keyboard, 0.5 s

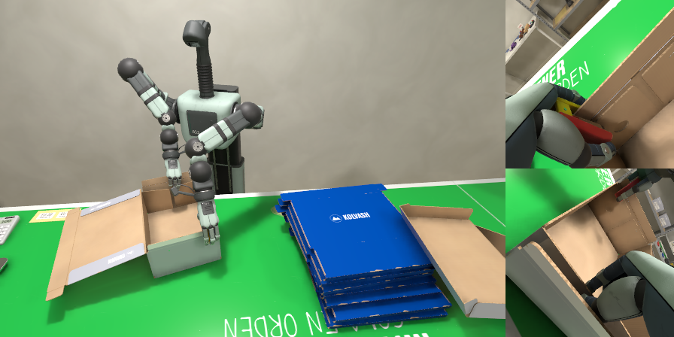R -307 671 945, -11 99 -4, 33 0 -94, 0, tips 13 35 104, 14 43 105, 5 38 53, -9 36 47. L -153 658 667, -7 100 3, -36 -5 93, 36, tips 12 -15 104, 18 -63 105, 3 -65 105, -10 -61 102. Base. Camera 766, -1 53 85, 100 1 0

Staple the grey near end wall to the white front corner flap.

L> a20 f3 s8 x20 thumb 1 -1 0 index 0 2 0 middle 0 2 0 ring 0 2 0
